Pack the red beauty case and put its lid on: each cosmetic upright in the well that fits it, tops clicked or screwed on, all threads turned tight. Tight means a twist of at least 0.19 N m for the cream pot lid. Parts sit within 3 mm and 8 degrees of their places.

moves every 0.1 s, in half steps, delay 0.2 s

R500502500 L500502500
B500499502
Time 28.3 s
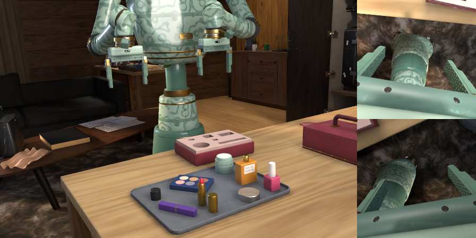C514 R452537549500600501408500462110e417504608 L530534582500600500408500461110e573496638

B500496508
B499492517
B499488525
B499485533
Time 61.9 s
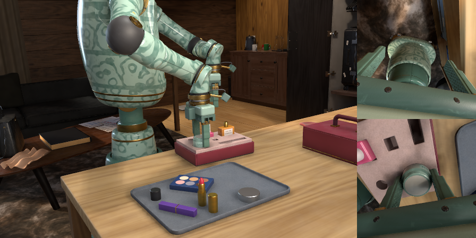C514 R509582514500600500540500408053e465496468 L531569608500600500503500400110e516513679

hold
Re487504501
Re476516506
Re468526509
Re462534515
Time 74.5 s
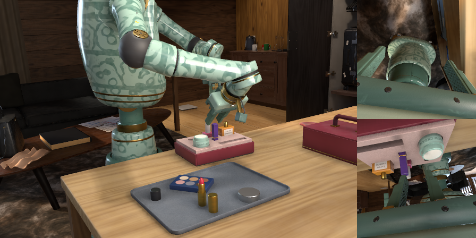C514 R519564513464572559415501447033e470504472 L531569608500600500503500400110e516513679

R476510391482474486500e484464482
R477510389482474486500e481466485
R477512389484474485500e482470486
R479512388484472485500e481472487
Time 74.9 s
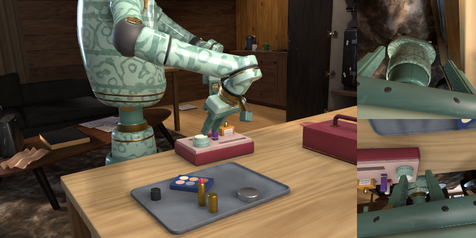C514 R514566489461582543427501432033e467497468 L531569608500600500503500400110e516513679

R479510388485472484500e478474490
R479510388485474484500
R478510391487474482500
R481514394487474482500
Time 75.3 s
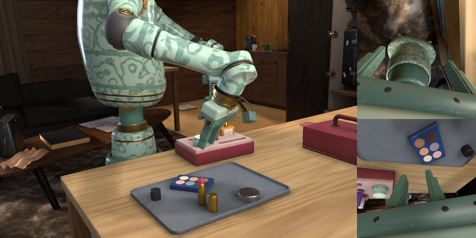C514 R509568465465590526442501419033e463492466 L531569608500600500503500400110e516513679

R483524405488478484500
R487532428491484487500
R494524460493490493500
R498512486
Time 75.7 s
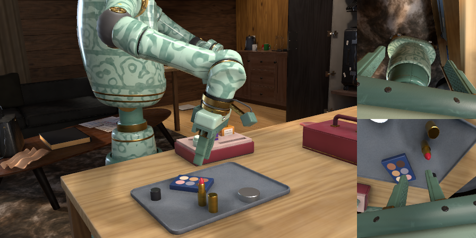C514 R505570443473595513458501409033e460492466 L531569608500600500503500400110e516513679

hold
R499504499500500500500
hold
hold
